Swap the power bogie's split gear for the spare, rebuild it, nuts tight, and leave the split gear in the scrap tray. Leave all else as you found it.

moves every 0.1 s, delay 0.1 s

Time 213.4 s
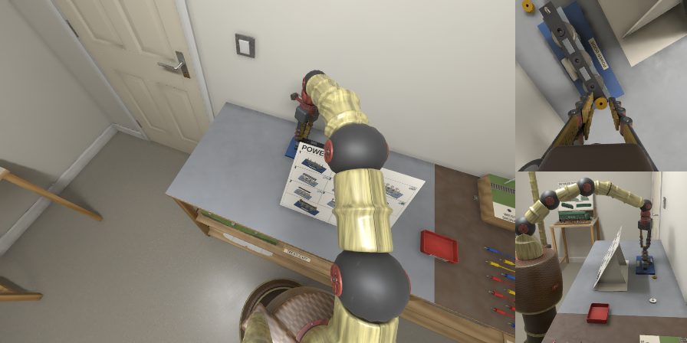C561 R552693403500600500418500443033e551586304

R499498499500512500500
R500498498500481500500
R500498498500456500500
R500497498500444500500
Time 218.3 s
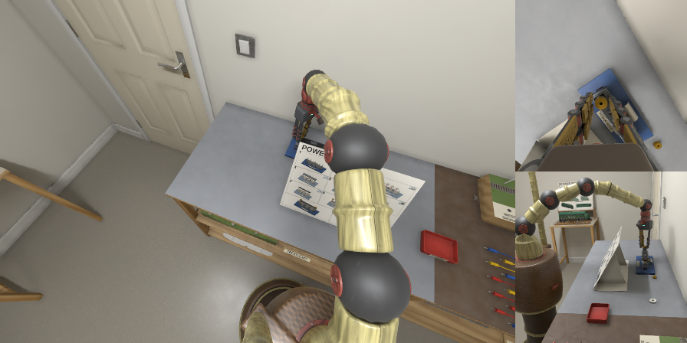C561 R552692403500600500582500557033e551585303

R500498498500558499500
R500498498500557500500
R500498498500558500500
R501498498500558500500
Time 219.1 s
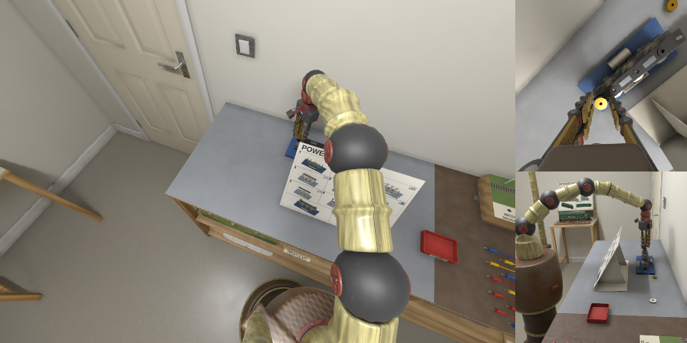C561 R552692403501600499538499408033e551586304

R501497498500558500500
R500498499500558500500
R500499499500558500500
R500498498500557499500
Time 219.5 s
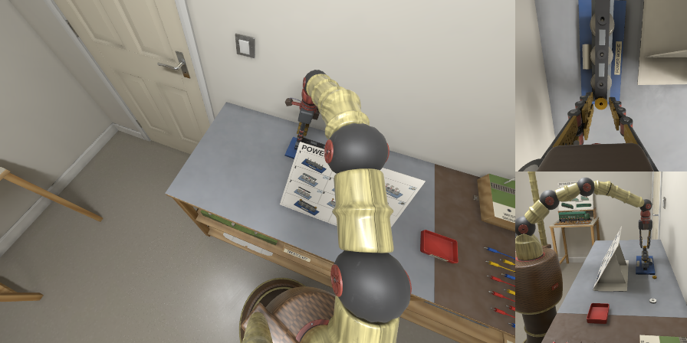C561 R552692403500600500456500410033e551586304

R500497498500554499483
R499497498500536500500
R500498498500512500500
R500498498501481500500
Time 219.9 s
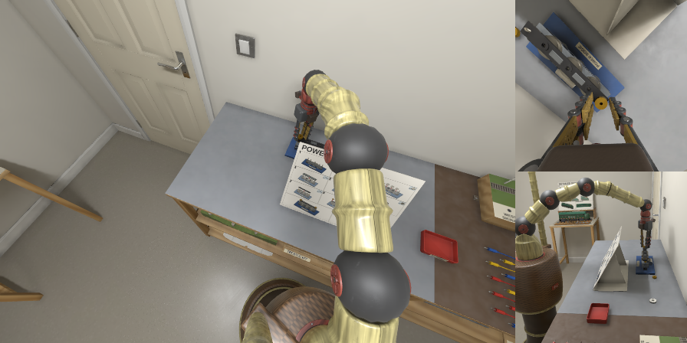C561 R552692403500600499408500461033e551586304

R500498498501456500500
R500498498500444500500
R500498498500442500500
R500498498500442501500
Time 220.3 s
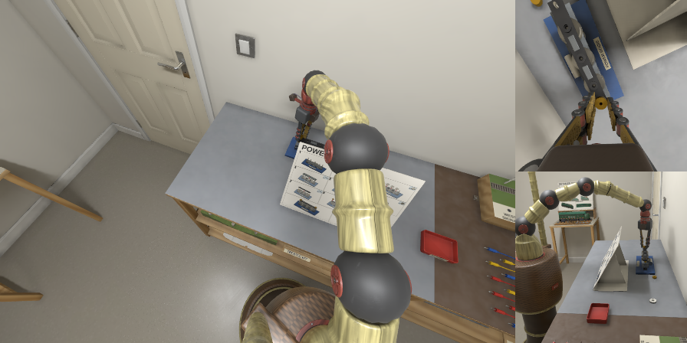C561 R552692403501600500430501429024e551585303

R500498498500442501490
R500498498500442500500
R500498498500442500500
R500498498500442500500
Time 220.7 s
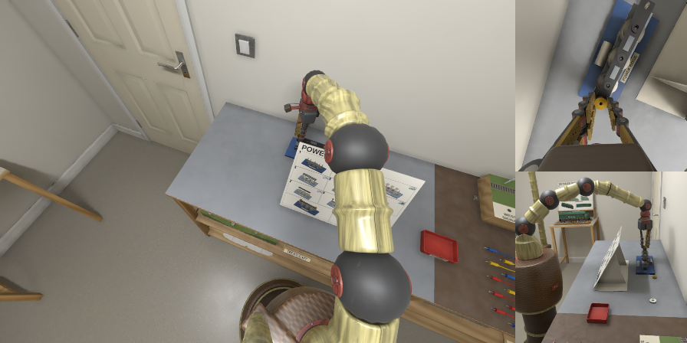C561 R552692403501600500517500401024e551585303

R500498498500442501500
R500498498500442501500
R500498498500442500500
R500498498500442500500
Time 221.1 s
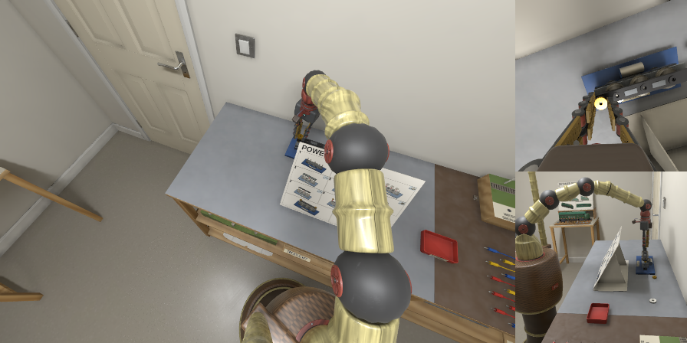C561 R552692403500600500585500447023e551585303

R500498498500442500500
R500497498500442500500
R500497498500442501500
R500497498500442501500
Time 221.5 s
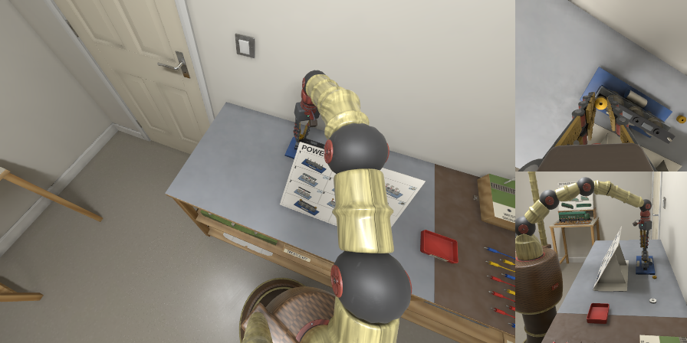C561 R552692403501600500596499528023e551585303

R500497498500442500500
R500497498500442500500
R500497498500442500500
R500497498500442500500
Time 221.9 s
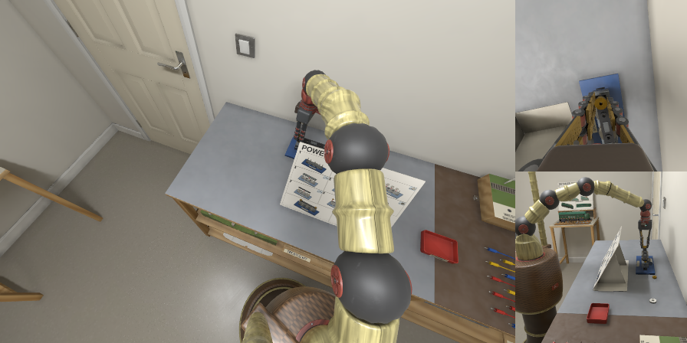C561 R552692403501600500543500590023e551585303

R500498498500442500500
R500498498500442500500
R500498498500442501500
R500498498500442501500
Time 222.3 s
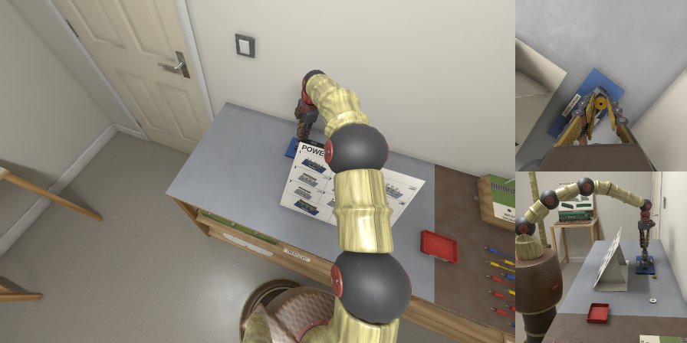C561 R552692403501600500471500596023e551585303

R500497498500445500500
R500495498500464500500
R500493498500484500500
Re500502505
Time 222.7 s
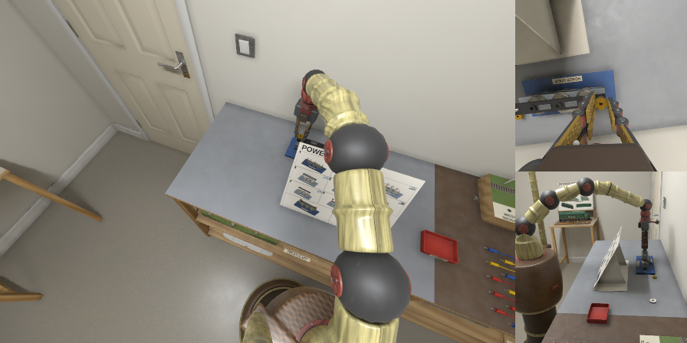C561 R552692403501600499410501544023e551585303

hold
R500498498
hold
hold
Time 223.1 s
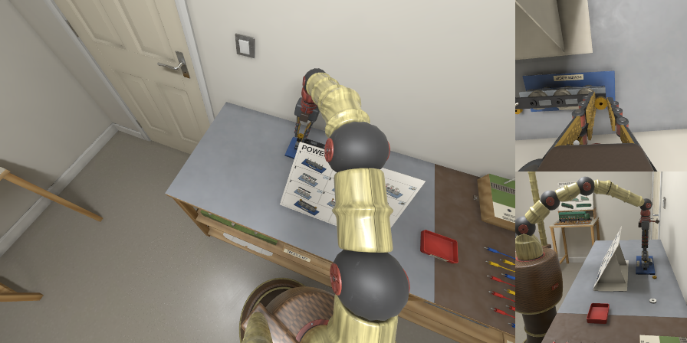C561 R552691403501600499409501540023e551584303

hold
R500497498
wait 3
R500494498
R498491499501503500500
R490489501501520500500
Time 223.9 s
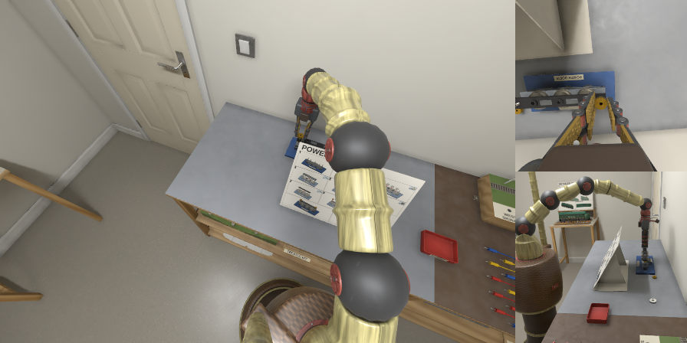C561 R552690403501600500409501541023e551584303

R481491503500539500500
R473497505500550500500
R470505506500554500500
R469510506500556499500
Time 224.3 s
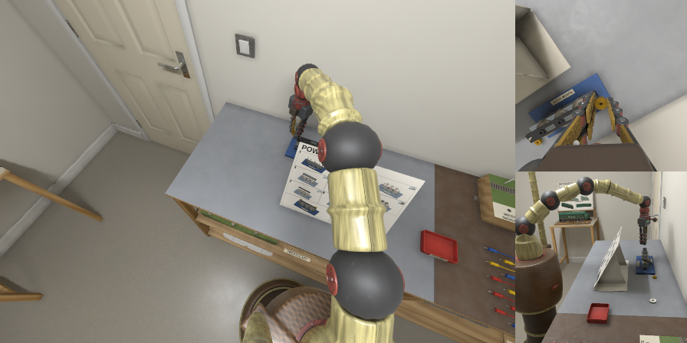C561 R543688405500600500445500583023e548584304

R470510506500556500500
R472512505500556500500
R474515504501556500500
R476519504501556500500
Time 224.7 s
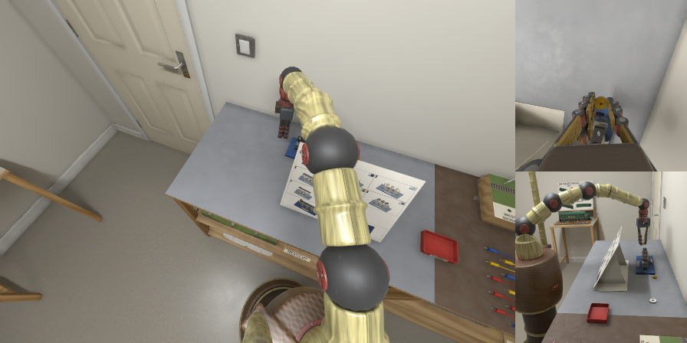C561 R532694408501600499523501597023e542592307

R478522504501556500500
R483526502500557500500
R488528501500556500500
R493527500501553500500
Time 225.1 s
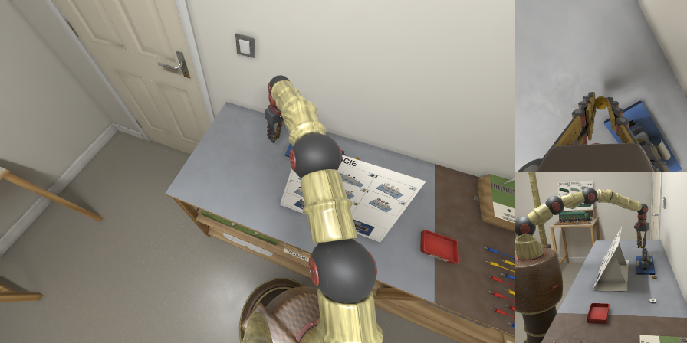C561 R523705410501600499587500550023e537601310

R496524499501546500500
R498516497501529500500
R499508497501511500516
R500501498
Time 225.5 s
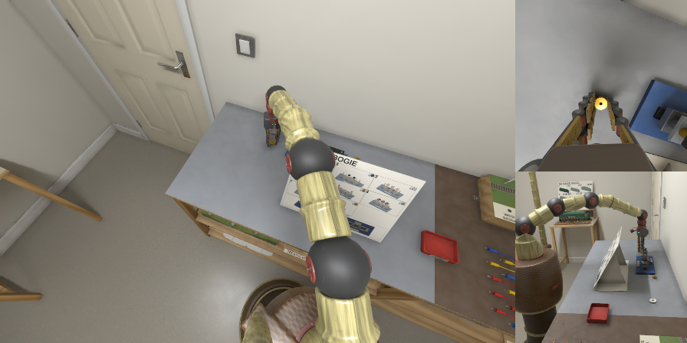C561 R521714410501600500600499498023e536607311

R500499498500500500518
hold
hold
hold
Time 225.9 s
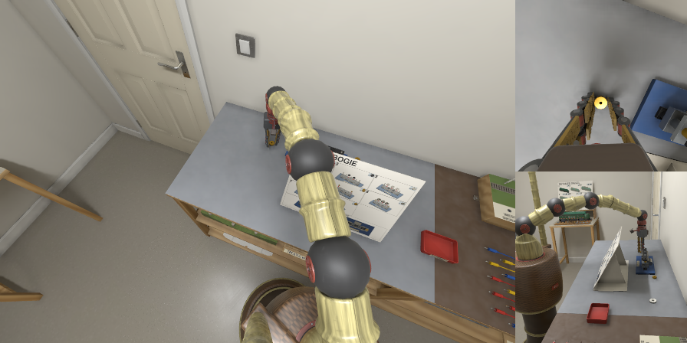C561 R521715410501600500600499497031e535608312

hold
hold
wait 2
R501489498
R501477498500498500500
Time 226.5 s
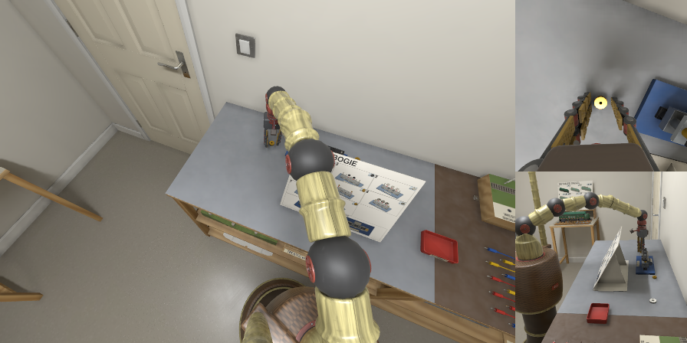C561 R521715410501600500600499497041e535608312

R504460497500489500500
R510451494500479500500
R521450491500474501500
R531456487500474501500
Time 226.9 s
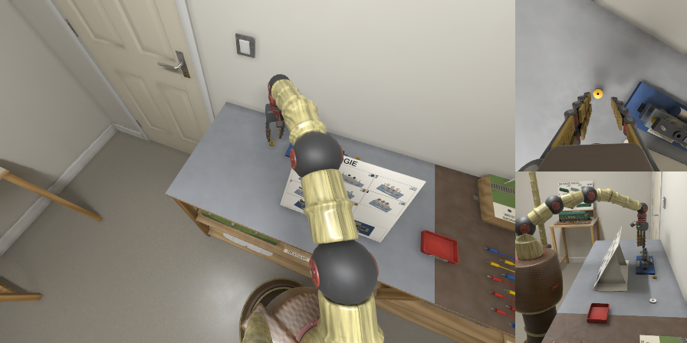C561 R523702410501600500599499513042e537599309

R541468485500474500500
R547477484500473500500
R551486482499473500500
R552492482499473499500
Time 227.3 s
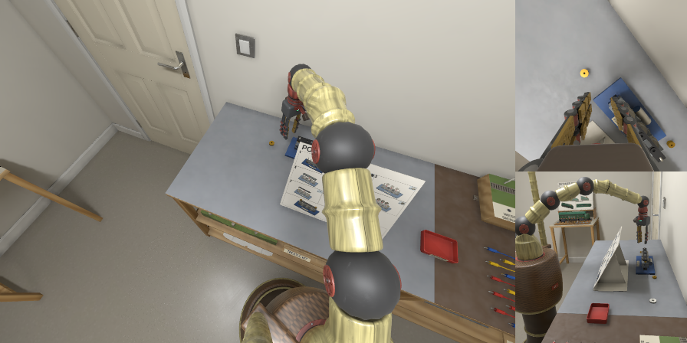C561 R542687404500600501584500554042e545585304

R552496481500473499500
R551497481500474500500
R548499482500476500500
R543502485500478499500
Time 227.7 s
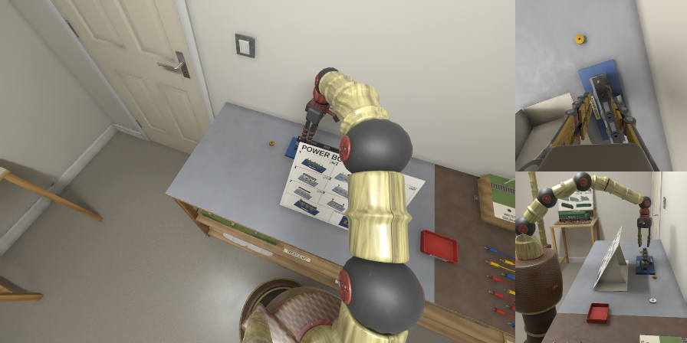C561 R563686397500600500558500581041e556578299

R530506489500483499500
R517507493500489499500
R506505496
hold
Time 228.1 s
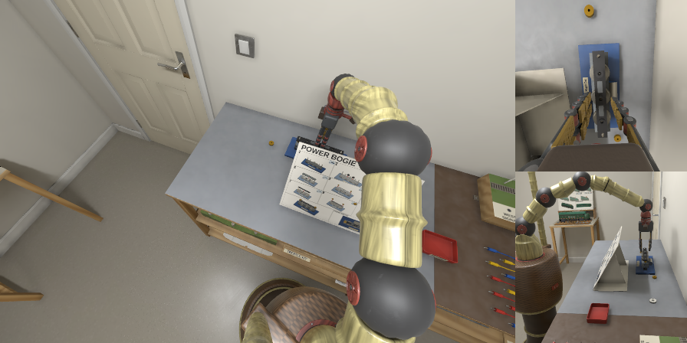C561 R574689394500600500540500592041e561577297

R500498498500500500500
hold
hold
R500503498
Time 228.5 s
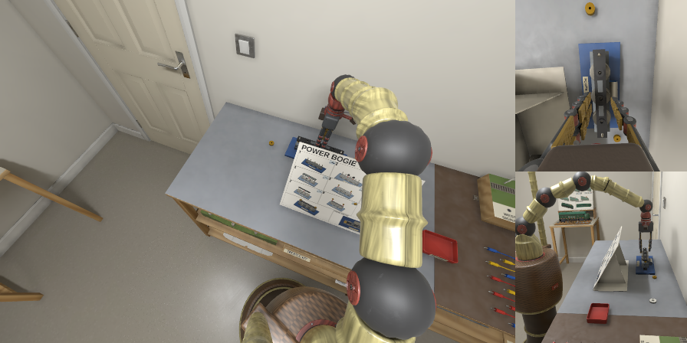C561 R574690394501600500539500592042e562577297

R500508498
R500510498
R500509499500500500476
R500505498
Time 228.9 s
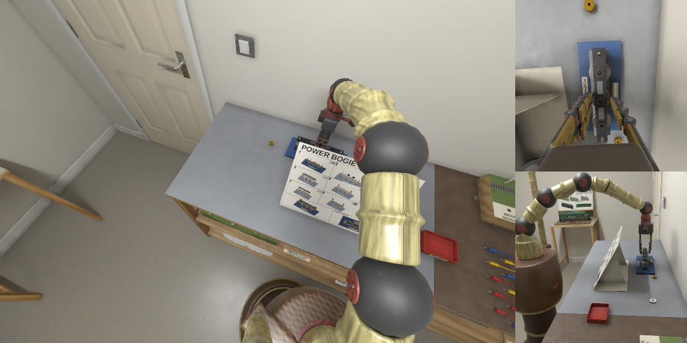C561 R574693394501600500539500592042e562578298

R500502498
R500499498
hold
R500498498500500500484
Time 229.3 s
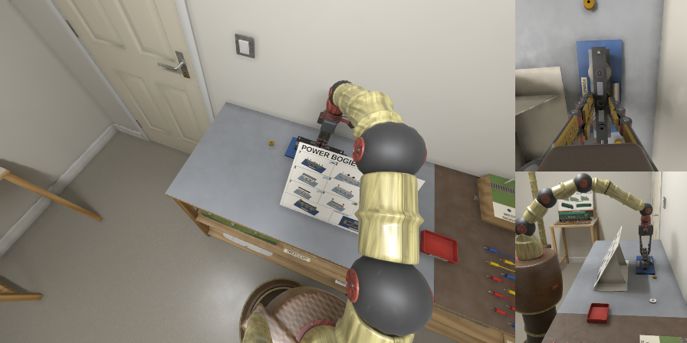C561 R574695394501600500539500592032e562579299

hold
R500498499
hold
hold
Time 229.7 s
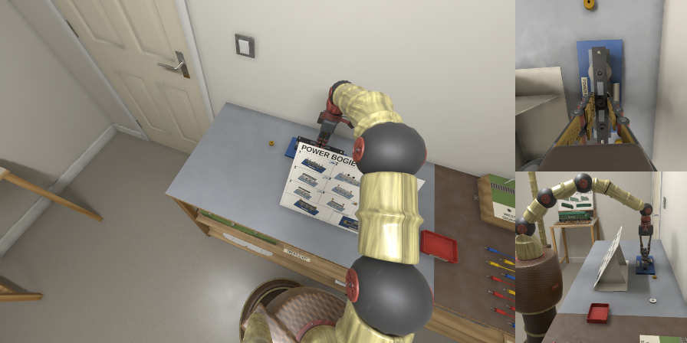C561 R574695394500600500539500592026e562579299

hold
hold
hold
hold
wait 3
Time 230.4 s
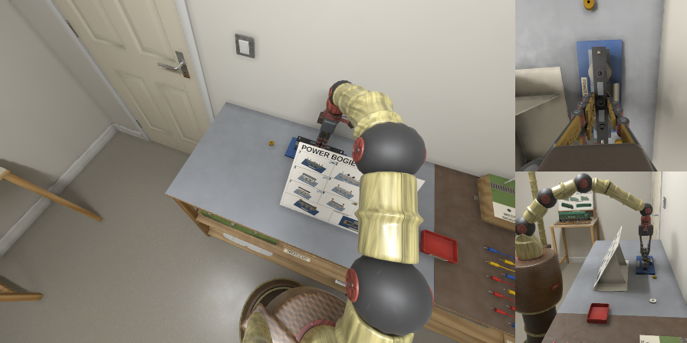C561 R574695394500600500539500592025e562580299

R500486499
R498474499
R487469499
R474476498
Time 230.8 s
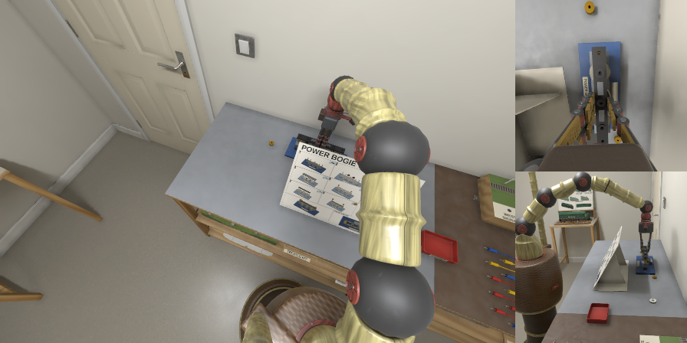C561 R574689394500600500539500592025e562577298

R460489497
R451499497
R447506497
R448509497
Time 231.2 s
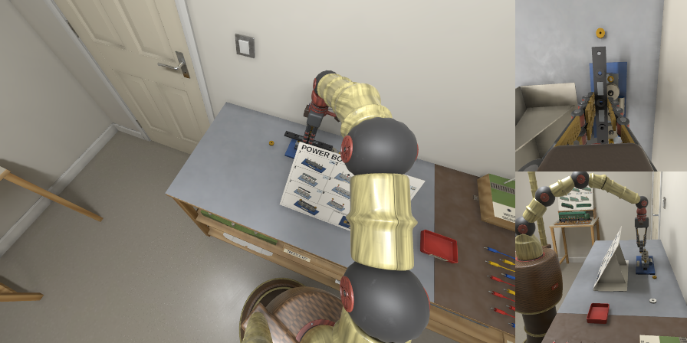C561 R556686393501600500539500592025e554574296

R449511496
R450513494
R450514493
R451515491
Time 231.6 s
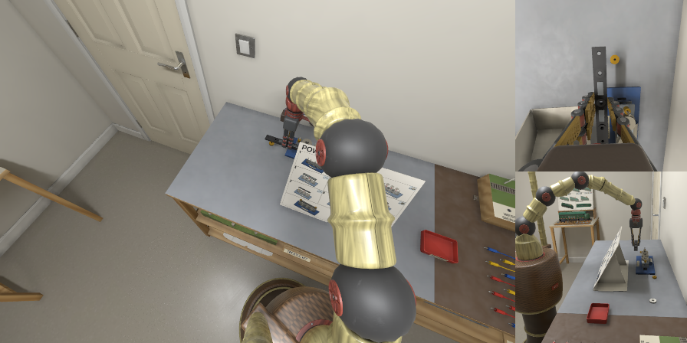C561 R538691392501600500539500592025e544575297

R452517487
R455520483
R460523477
R467526474
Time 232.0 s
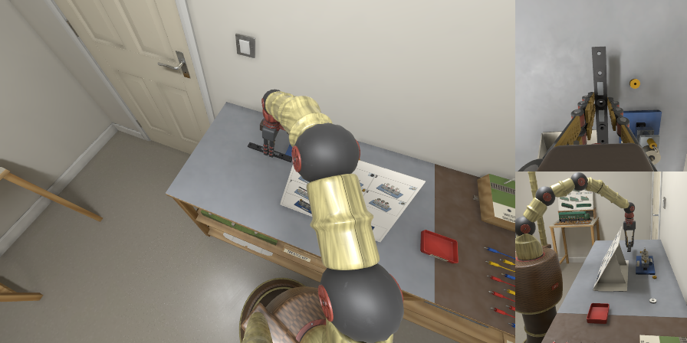C561 R518700387501600500539500592025e534578297

R476528477
R484527483
R492520491
R498512496500500500514
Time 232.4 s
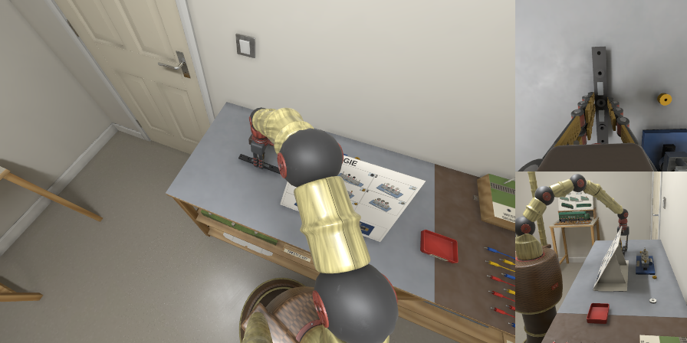C561 R507712379501600500539500592025e528580296

R500504499
R500500499500500500516
hold
hold
